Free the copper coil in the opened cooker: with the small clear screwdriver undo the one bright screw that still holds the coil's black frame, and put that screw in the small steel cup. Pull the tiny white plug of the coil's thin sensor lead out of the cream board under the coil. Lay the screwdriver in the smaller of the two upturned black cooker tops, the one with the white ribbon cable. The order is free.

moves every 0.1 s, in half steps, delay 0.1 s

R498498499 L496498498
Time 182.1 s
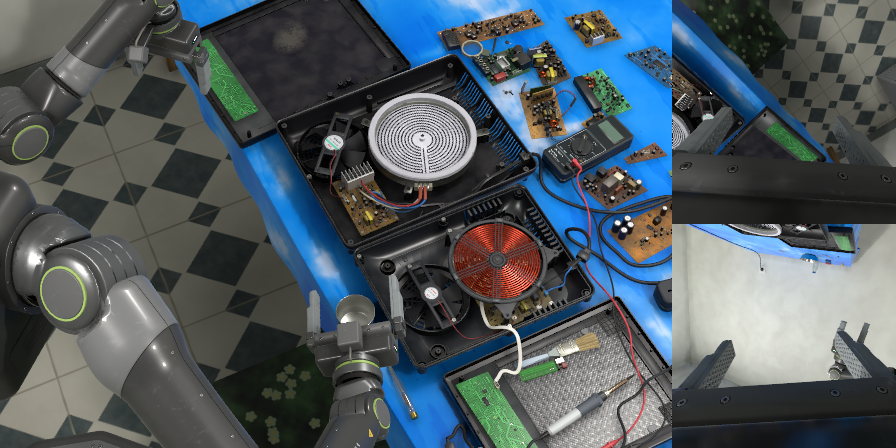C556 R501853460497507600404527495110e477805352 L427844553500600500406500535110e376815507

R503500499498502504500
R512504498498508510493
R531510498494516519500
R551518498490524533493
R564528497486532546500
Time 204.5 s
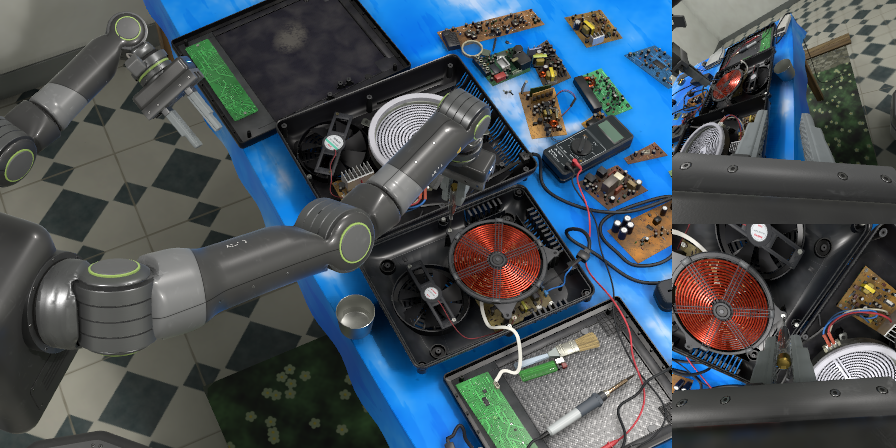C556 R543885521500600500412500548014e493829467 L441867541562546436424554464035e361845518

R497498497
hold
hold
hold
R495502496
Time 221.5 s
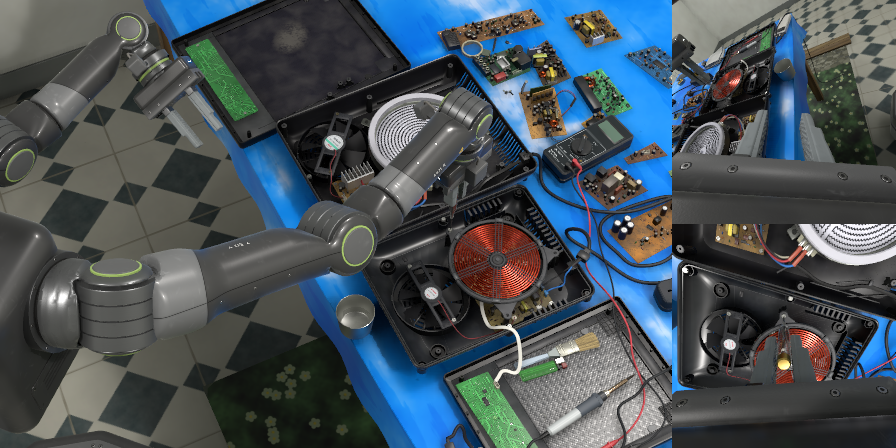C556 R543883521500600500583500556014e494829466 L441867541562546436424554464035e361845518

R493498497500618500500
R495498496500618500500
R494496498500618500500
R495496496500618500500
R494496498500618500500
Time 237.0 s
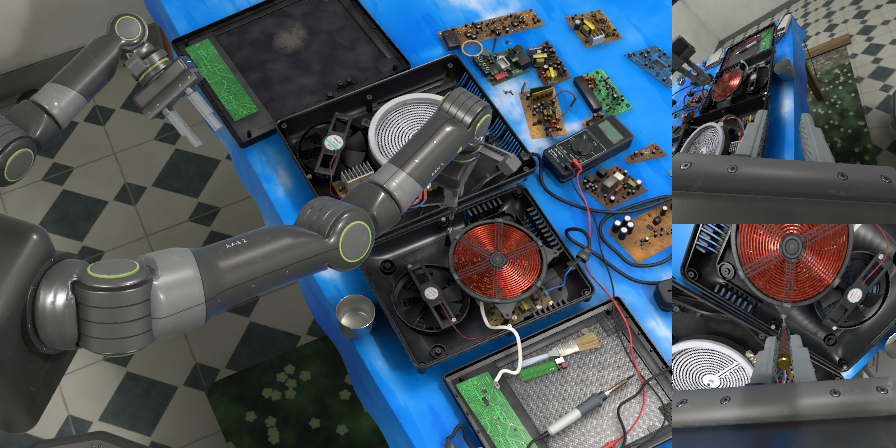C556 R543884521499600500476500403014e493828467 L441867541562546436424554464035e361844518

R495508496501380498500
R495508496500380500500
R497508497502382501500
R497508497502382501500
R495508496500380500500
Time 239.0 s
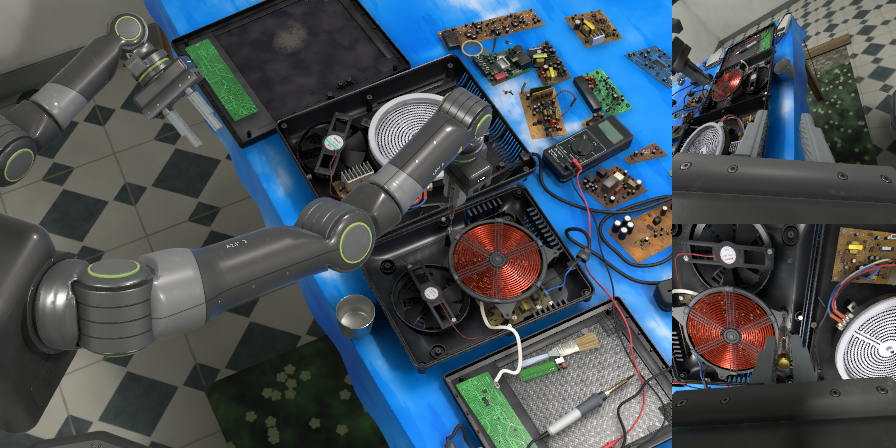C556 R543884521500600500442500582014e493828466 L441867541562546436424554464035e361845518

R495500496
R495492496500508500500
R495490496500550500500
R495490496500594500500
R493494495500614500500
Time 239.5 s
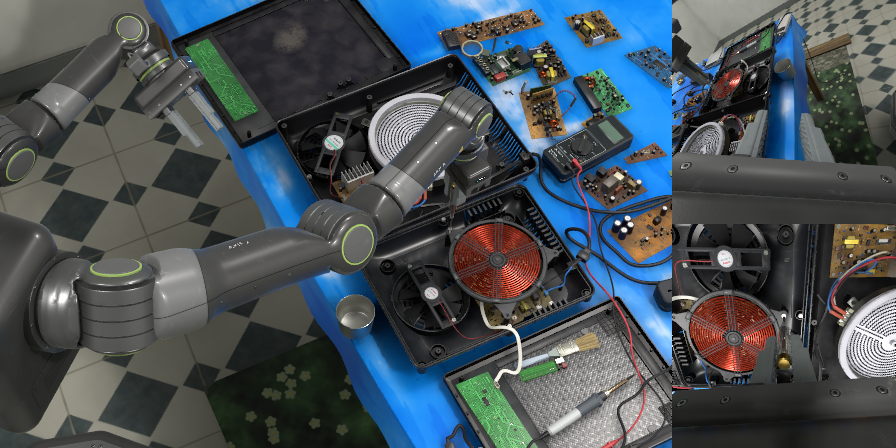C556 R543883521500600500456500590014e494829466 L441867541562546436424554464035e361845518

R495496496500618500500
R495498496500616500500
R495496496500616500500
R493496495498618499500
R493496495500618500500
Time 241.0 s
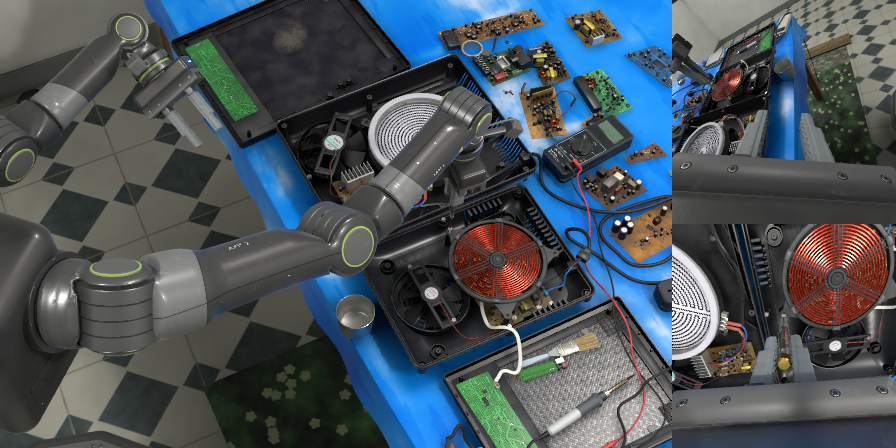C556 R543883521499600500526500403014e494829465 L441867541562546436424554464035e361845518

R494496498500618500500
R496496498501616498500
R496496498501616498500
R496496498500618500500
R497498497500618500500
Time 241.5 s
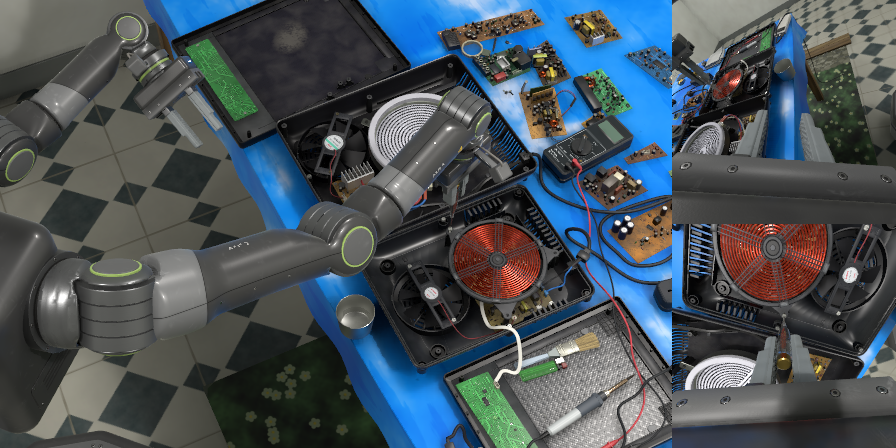C556 R543883521500600500418500443014e494829466 L441867541562546436424554464035e361845518

R495496496500618500500
R495496496500616500500
R497498497500610500500
R497506497500568500500
R494512498498516499500
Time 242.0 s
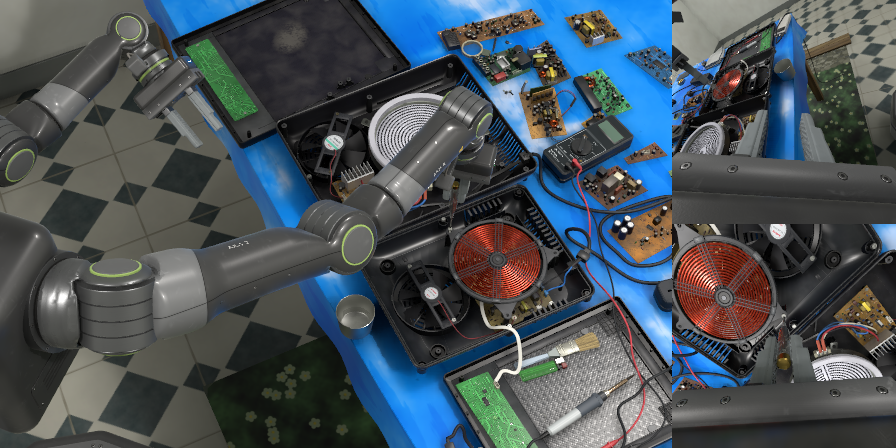C556 R543883521499600500410499543014e494828466 L441867541562546436424554464035e361845518

R494508498501454498500
R493508497500406500500
R495508496500386500500
R495508496500380500500
R495508496502380501500
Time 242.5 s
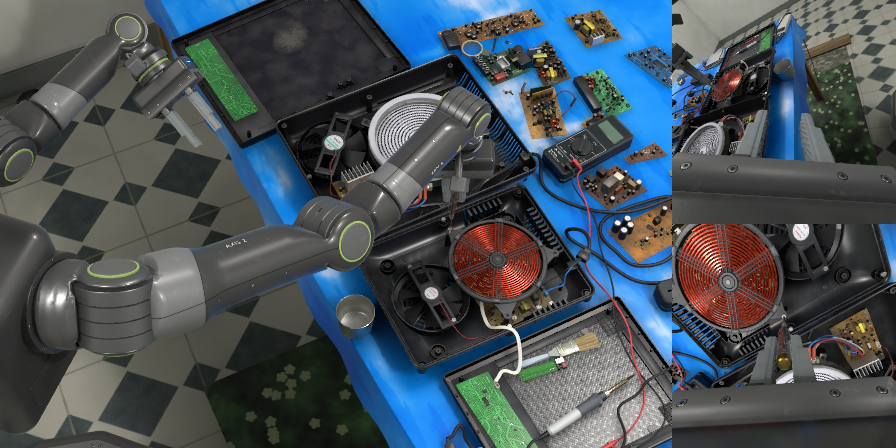C556 R543884521500600500402500480014e493828467 L441867541562546436424554464035e361845518

R495508496502380501500
R495508496500380500500
R495508496500380500500
R495508496500380500500
R495508496500380500500
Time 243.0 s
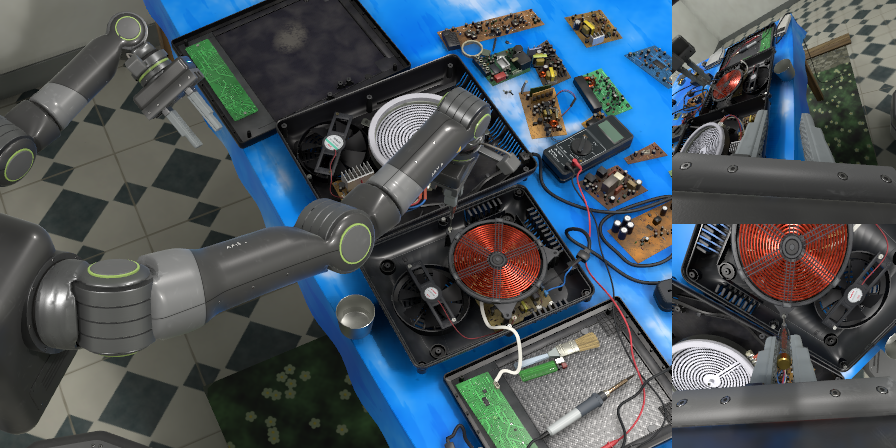C556 R543884521500600500476500403014e493829466 L441867541562546436424554464035e361844518

R495508496500380500500
R495508496500380500500
R495508496500380500500
R496508494502380501500
R498508495502380501500
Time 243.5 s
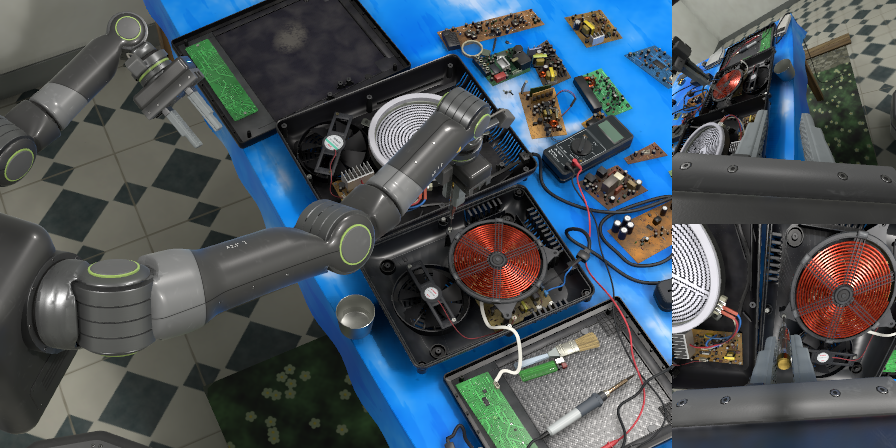C556 R543884521500600500577500436014e494829466 L441867541562546436424554464035e361844518

R497508497500380500500
R496508498500380500500
R496508498500380500500
R497508497500380500500
R495508496501380498500
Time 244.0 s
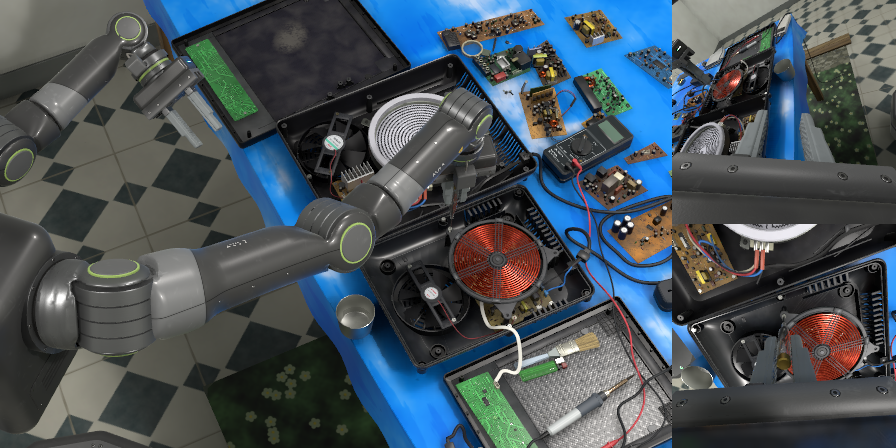C556 R543883521500600500591501541014e494828467 L441867541562546436424554464035e361845518

R495508496501382498500
R497508497500380500500
R496508498500380500500
R496508498500380500500
R494508498500380500500
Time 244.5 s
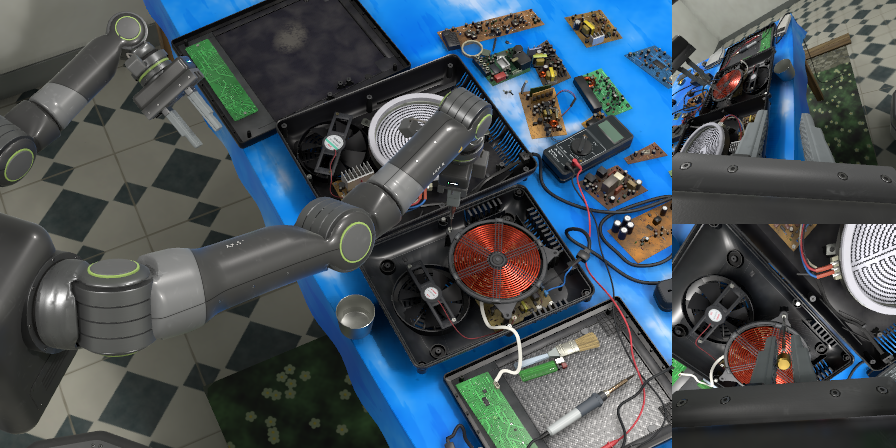C556 R543883521500600500515500599014e493828467 L441867541562546436424554464035e361845518

R494508498502388501500
R495508496502430501500
R495508496502474501500
hold
hold
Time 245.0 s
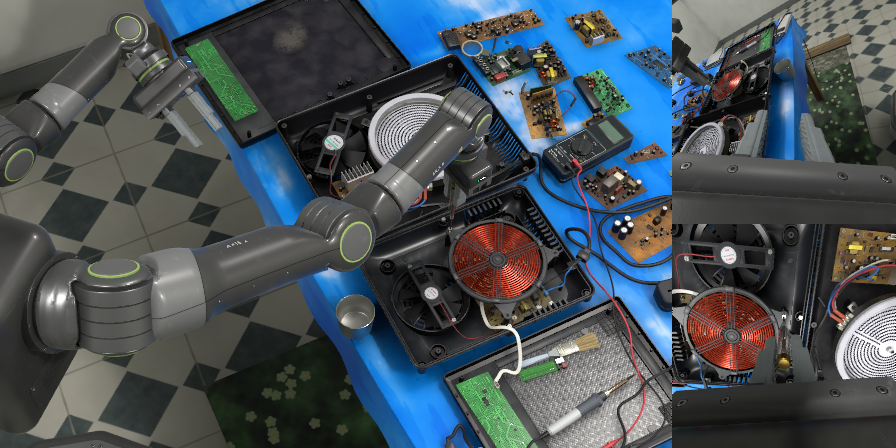C556 R543883521500600500443500582014e494828467 L441867541562546436424554464035e361845518

R495496496
R495484496
R503468488502498496500
R511458474503496493500
R529466447506498485500
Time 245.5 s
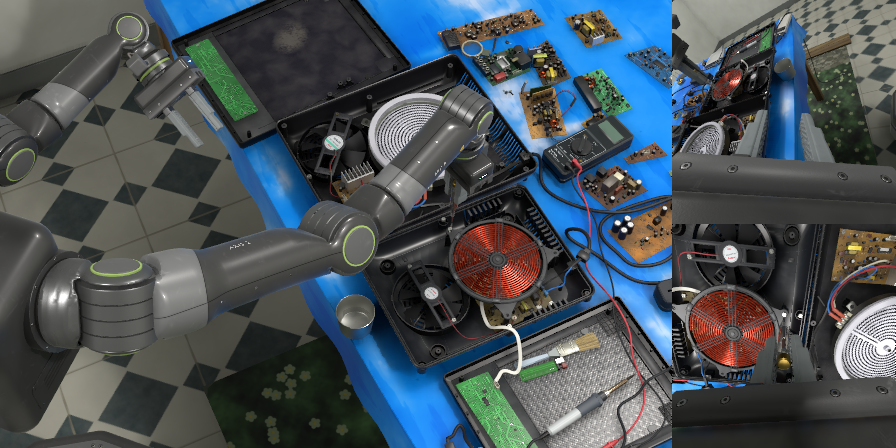C556 R544880520502600501442500581014e496830462 L441867542562546436424554464035e361845518

R548480425510500478500
R560488413513502475500
R567488407514504473500
R567494405515506471500
R565504406515506471500
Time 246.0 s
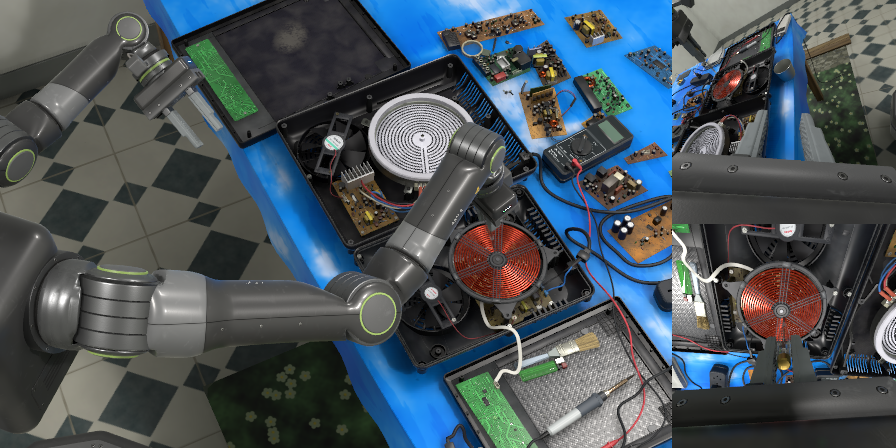C556 R560875498524597511444505583014e504836431 L441867541562546436424554464035e361845518

R565516406517504470500
R566526409518504469500
R562536411517506470500
R561542415517506470500
R558548416519506471500
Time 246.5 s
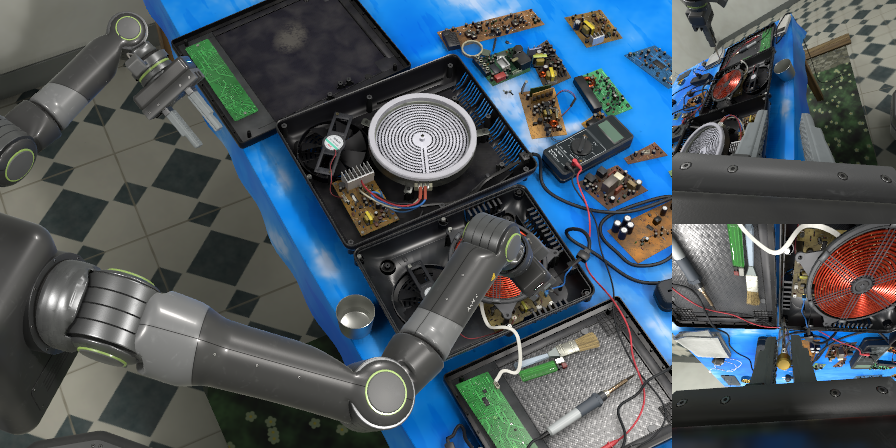C556 R578883473550584523450506586014e504834401 L441867541562546436424554464035e361845518

R555550419518508473500
R548544429518508477500
R538536442517508481500
R526524459513506486500
R513514475508504492500
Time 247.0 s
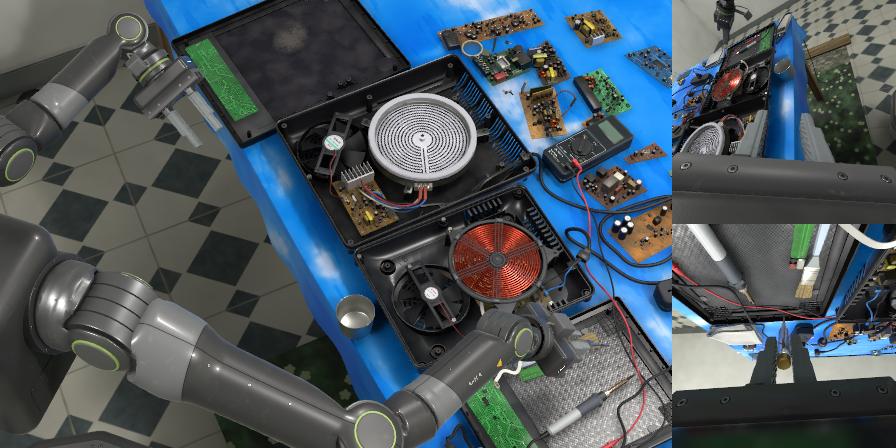C556 R592895455568567531457502590014e500838391 L441867541562546436424554464035e361844518

R503506488503504497500
R500500496501502498500
hold
hold
R496496500
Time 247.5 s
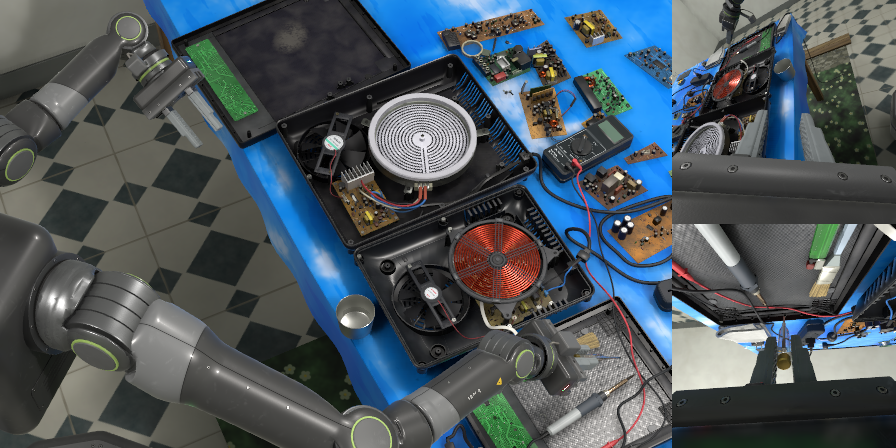C556 R593896453570564532458500591014e500839391 L441867541562546436424554464035e361844518

hold
R496502498500500500508
R496512498
R497522501
R497530501502500501500
R494534498
R489534495
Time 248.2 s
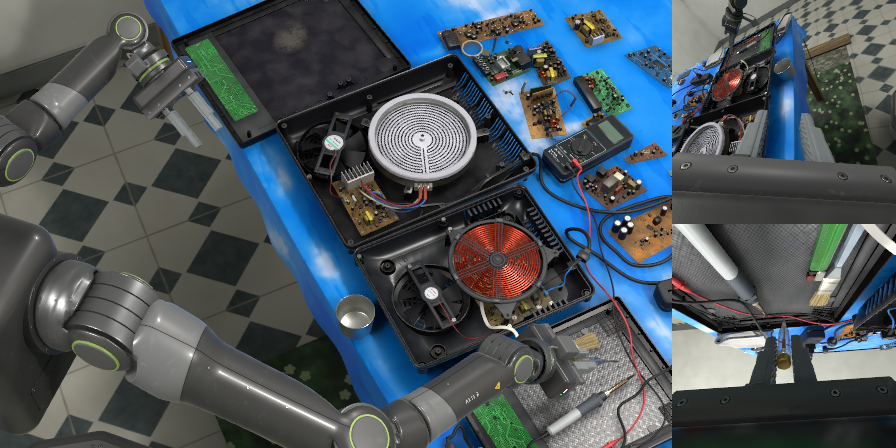C556 R593902453569565532458499591014e498843395 L441867541562546436424554464035e361844518

R482536492
R476538490501502498508
R477538488
R482534490500500500500
R487528494
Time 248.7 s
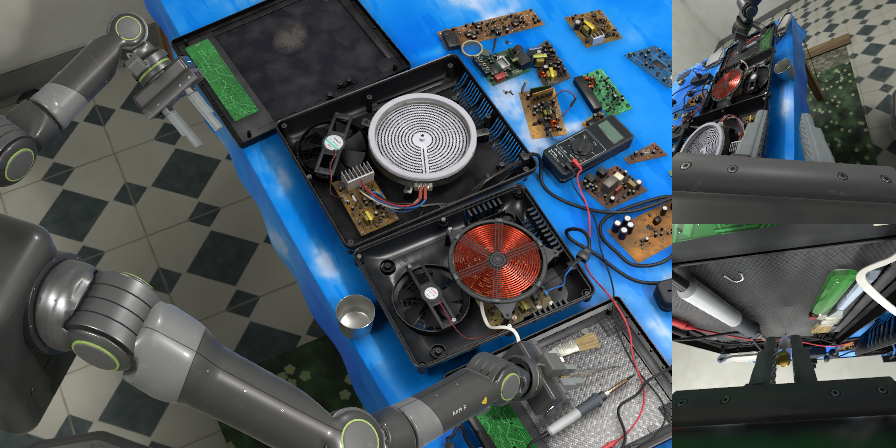C556 R589913451570564532459499591015e494849396 L441867541562546436424554464035e361844518

R488522497
R490514498500500500514
R494504498500500500509
hold
hold
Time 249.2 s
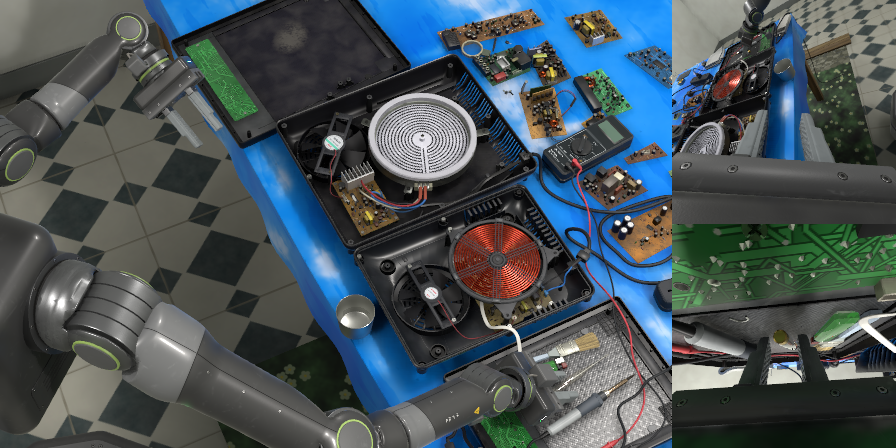C556 R588918450570564532459499591029e493851397 L441867541562546436424554464035e361844518

hold
hold
hold
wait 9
R497494501
hold
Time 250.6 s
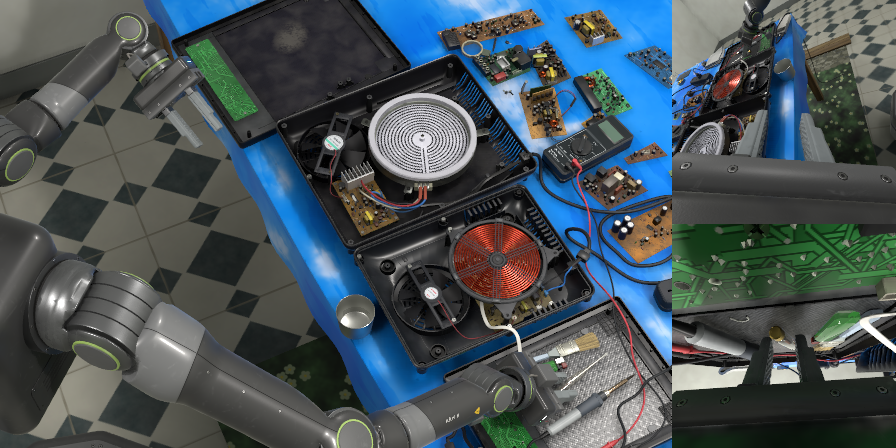C556 R588918450570564532459499591024e493851397 L441867541562546436424554464035e361844518

hold
hold
R496486498
R496472500
R496450498
R496434500502502501500
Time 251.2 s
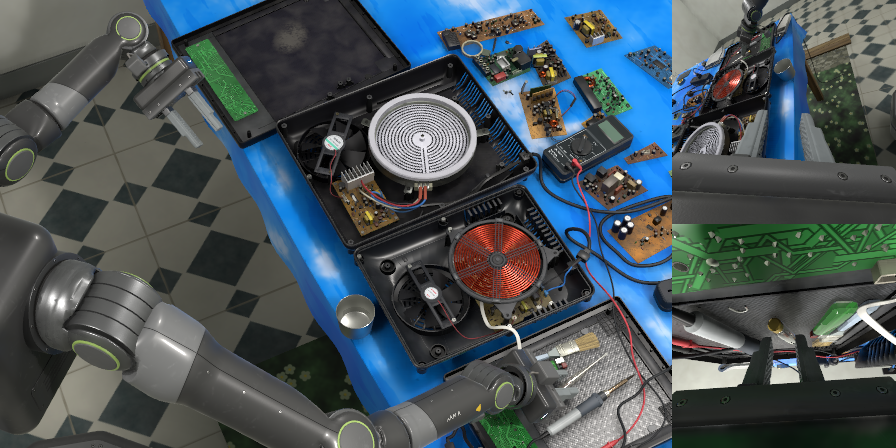C556 R588914451570564532459499591024e494848393 L441867541562546436424554464035e361844518

R493434506515516511500
R493442512533532525497
R491448520548550536500
R492454525560564543500
R492456525561570546500
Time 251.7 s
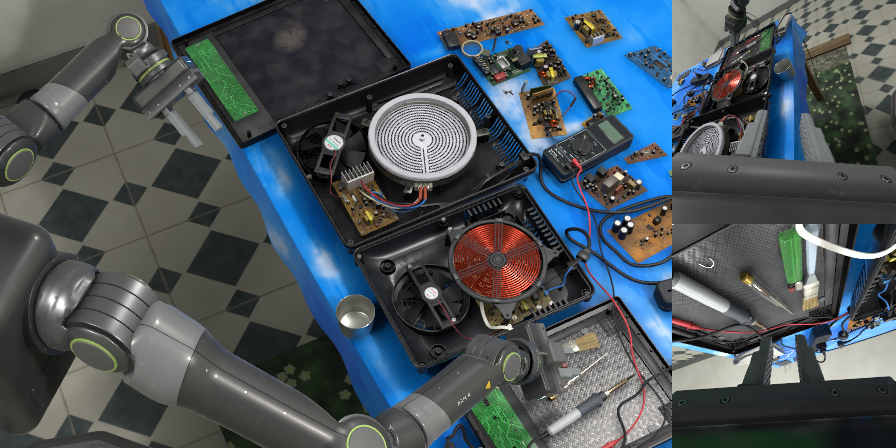C556 R587899454565569531490467594021e499838390 L441867541562546436424554464035e361844518

R490454524559572545497
R490454524557574544500
R489456526554576545500
R489454526553578545500
R489456526551578544497
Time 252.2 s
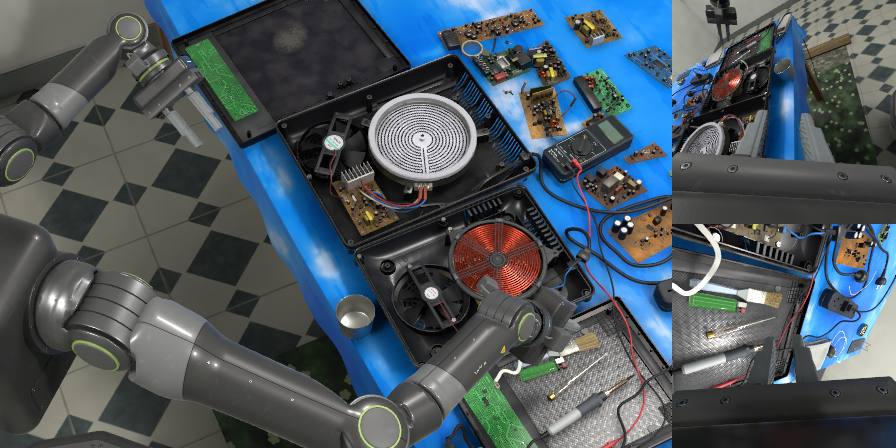C556 R585888460555578530559438552018e503832393 L441867541562546436424554464035e361844518

R490456524546580544500
R490456524544582543500
R490454524541584542500
R490454524538586543497
R490454524536586542500
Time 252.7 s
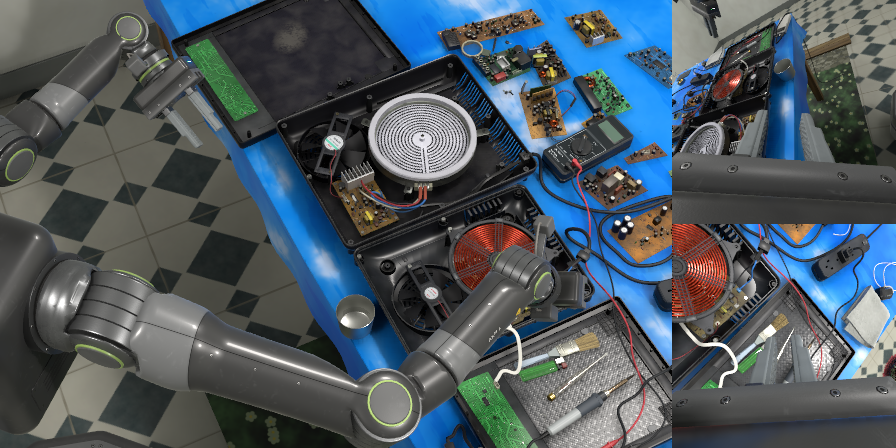C556 R583877468543586527588466466015e507826400 L441867541562546436424554464035e361845518

R490454524535586541500
R490454524533590540500
R488456523529592539500
R488456523525592537500
R490454524523592538500
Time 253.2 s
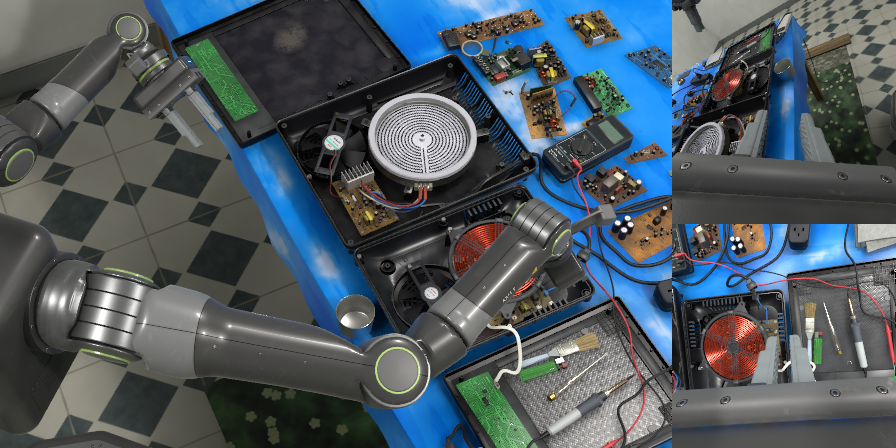C556 R581864475529593524525517405012e511822414 L441867541562546436424554464035e361845518

R490454524521594537500
R488454523519596537500
R487454525517598536500
R488456523514596534500
R488464517508580527500
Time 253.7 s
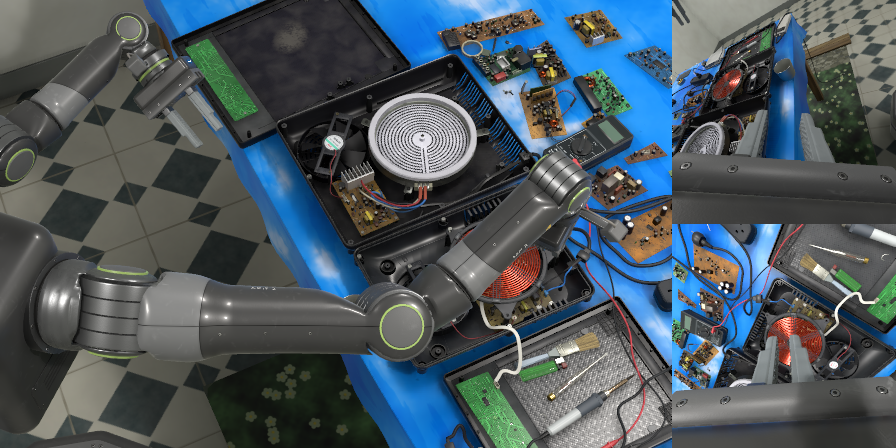C556 R579852483515597521434526430012e512814431 L441867541562546436424554464035e361845518

R491474511505558519500
R494484504502532510500
R494494499501510503500
R494498498
hold
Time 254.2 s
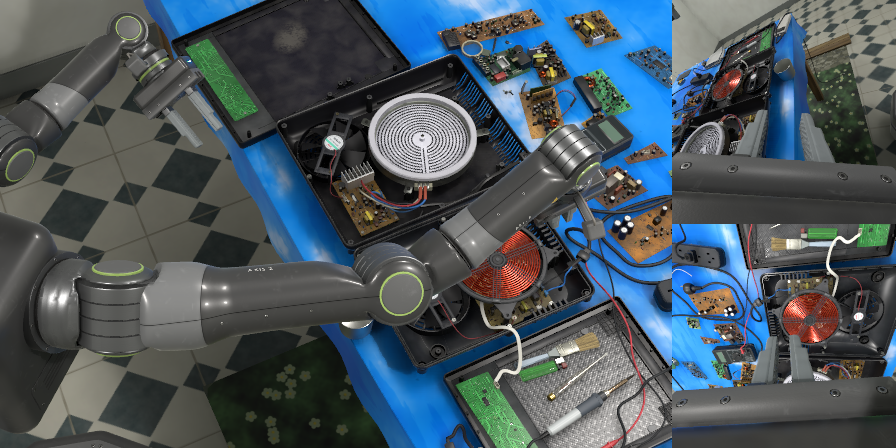C556 R578848485510598519410517459012e512811436 L441867541562546436424554464035e361845518

hold
R494502498 L496504498
R494512498e499510513 L496512498e502506505
R497524497e498522514 L496522498e503520503
R496532498e499532513 L497532497e503530503
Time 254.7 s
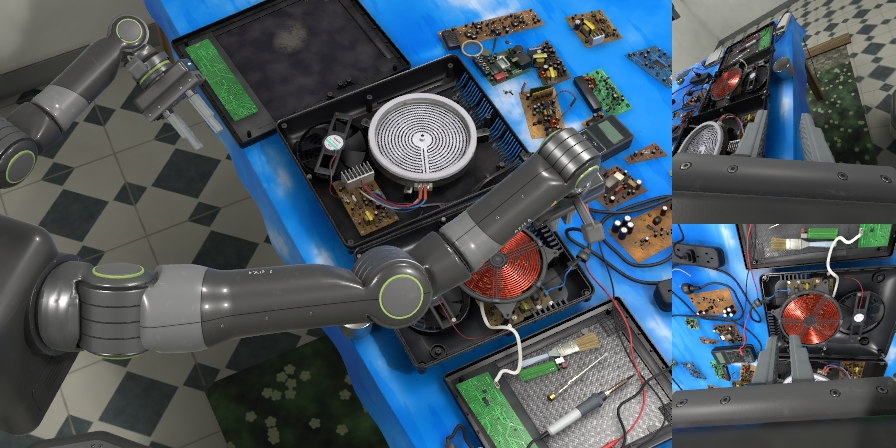C556 R578851485510598519410517459012e512814436 L441870541562546436424554464035e361848518

R494538498e498538510 L497538497e503532503
R494548498e498542510 L497548497e503532503
R495546496e498542510 L496546498e504530506
R494540498e498538510 L496540498e504532506
R494536498e499538513 L496536498e503532503
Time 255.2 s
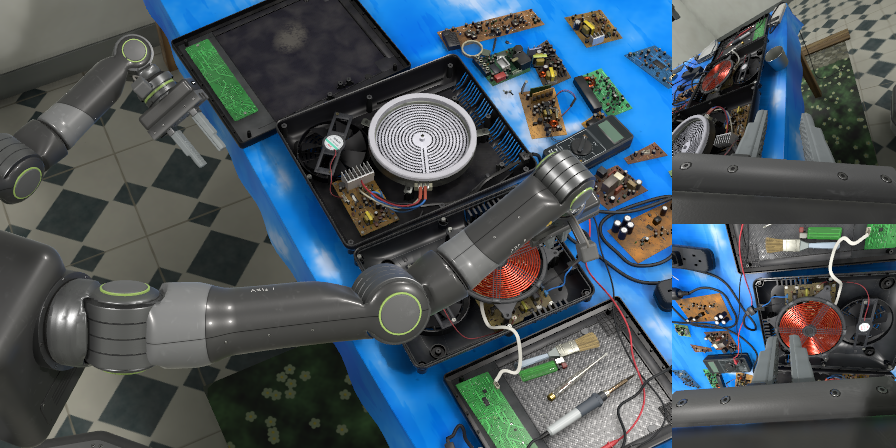C556 R578863485510598520410518459012e512826436 L441883541562546436424554464035e361859518

R494536498e499536513 L497538497e503532503
R494538498e498538510 L497540497e503532503
R494536498e498536510 L497538497e503532503
R494534498e499536513 L496534498e502530505
R494536498e499536513 L496536498e502532505
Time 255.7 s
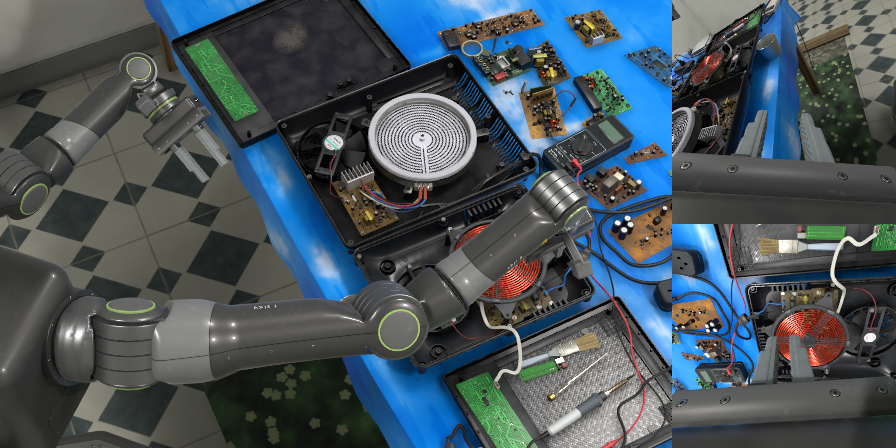C556 R578874485510598519410517459012e512837436 L441894541562546436424554464035e361870518

R497540497e498538510 L496538498e503532503
R497538497e498536510 L497538497e503532503
R494534498e498534510 L497534497e503532503
R494534498e498536510 L497534497e503530503
R494536498e498536510 L496536498e504530506
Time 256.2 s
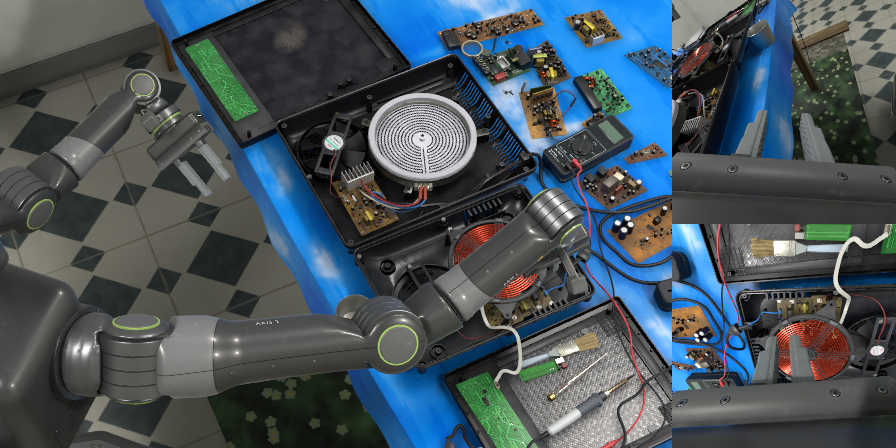C556 R578884485510598520410518459012e512846436 L441903541562546436424554464035e361878518

R496536498e498536510 L498536499e504530506
R496536498e499538513 L498538499e503532503
R494538498e498538510 L497540497e503536503
R494538498e498538510 L497538497e503534503
R494536498e498536510 L497534497e503532503
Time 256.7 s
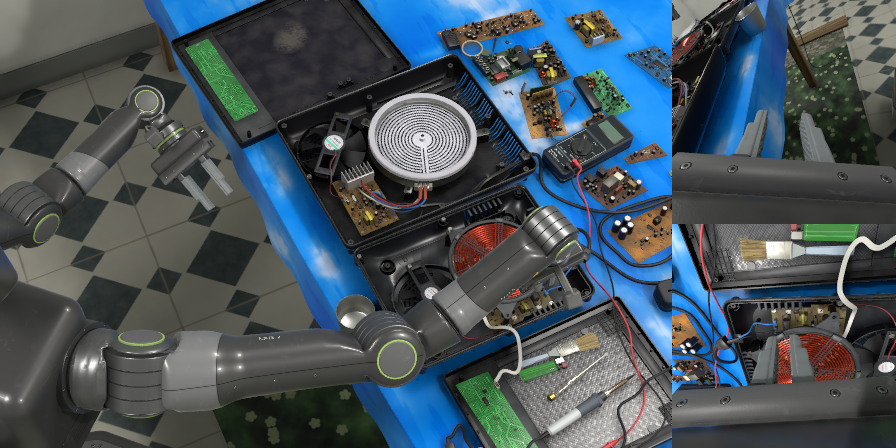C556 R578896485510598519410517459012e512859436 L441916541562546436424554464035e361892518

R496532498e498534510 L496532498e503530503
R496524498e500530511 L496526498e503532503
R496514498e500522511 L496516498e503524503
R495504496
hold
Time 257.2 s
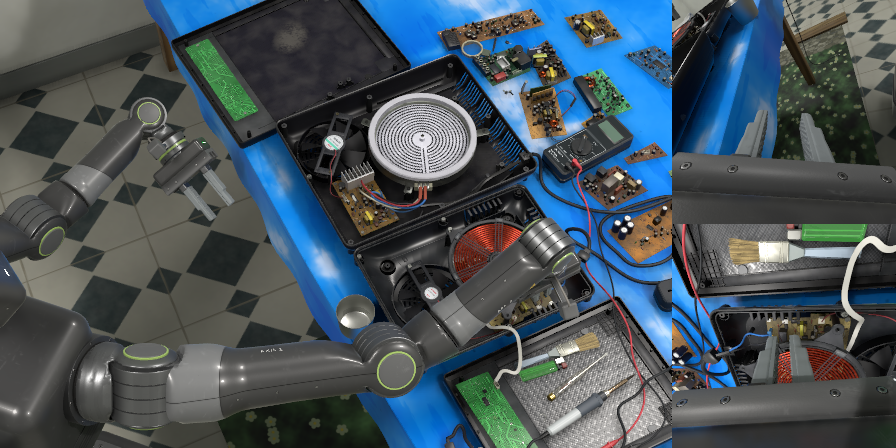C556 R578902485510598520410518459012e512866436 L441922541562546436424554464035e361900518

hold
R496500498
hold
R496500498
R496506498
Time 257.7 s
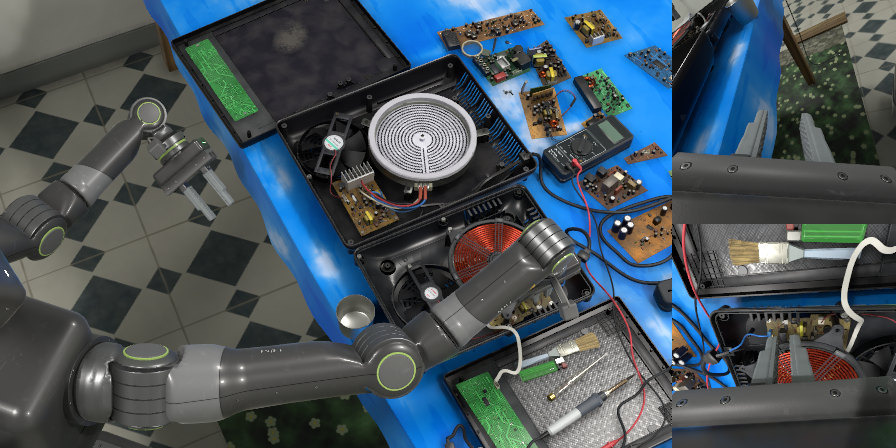C556 R578903485510598520410518459012e512866436 L441922541562546436424554464035e361900518

R497514501
R499522502
R500524504499500502500
R499526502
R498524504
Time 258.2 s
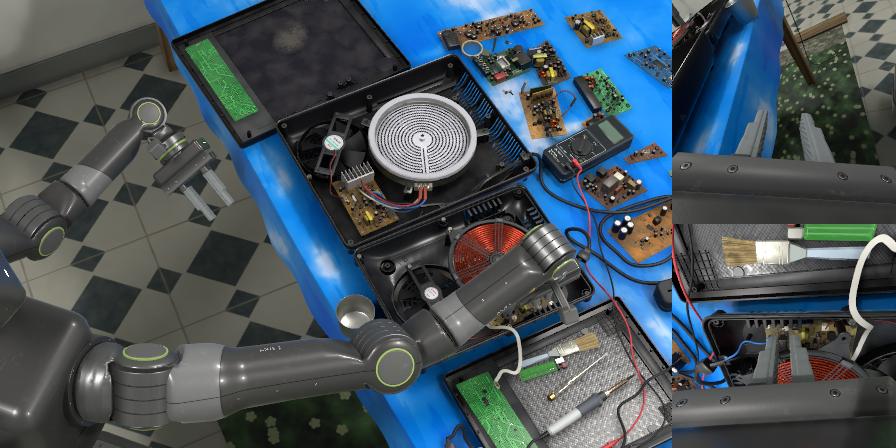C556 R579909486509598519410517459012e511867439 L441922541562546436424554464035e361900518

R497520501
R497514503
R496508498
R496502498
hold
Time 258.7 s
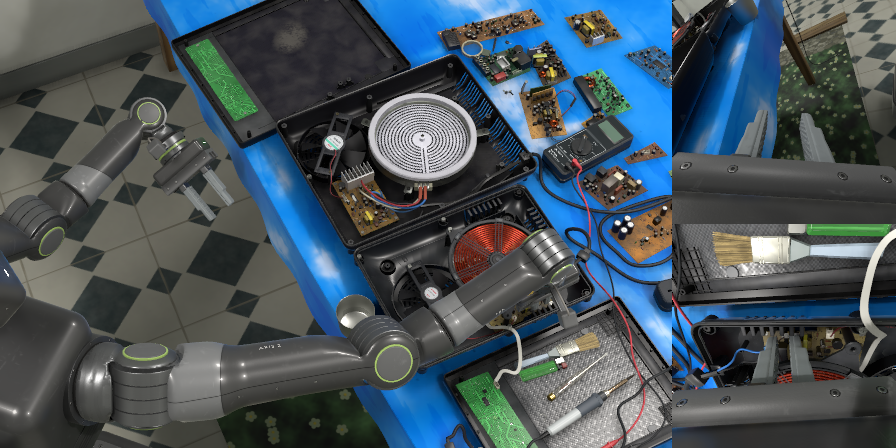C556 R579913487509598519410517459012e510868440 L441922541562546436424554464035e361900518

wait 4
R495496496
hold
hold
R494498498
hold
R494500498
R494502498
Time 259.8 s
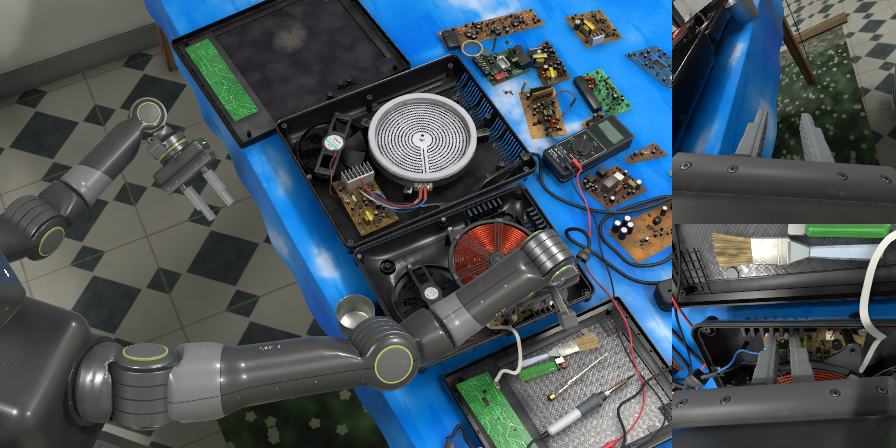C556 R579913487509598519410517459012e510868440 L441922541562546436424554464035e361900518

R496504500
R496506500
R496510500
R497514501
R496500498
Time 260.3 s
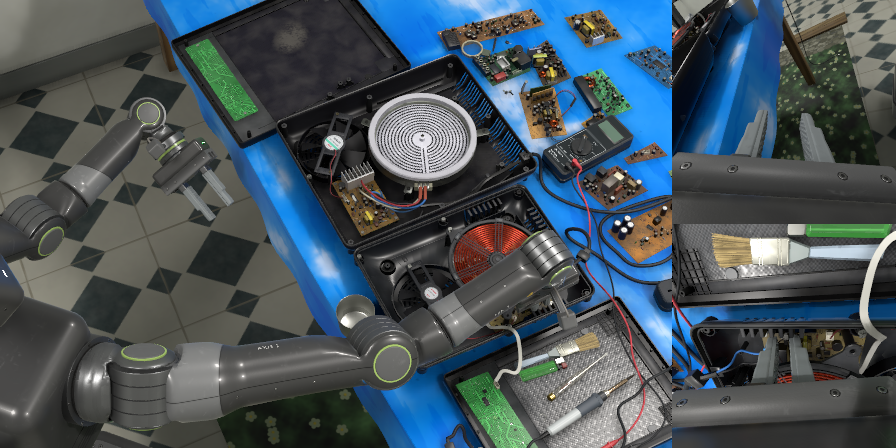C556 R579913487510598519410517459012e510868441 L440922541562545436424554464035e361899518

hold
hold
hold
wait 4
R496498498
R497502501
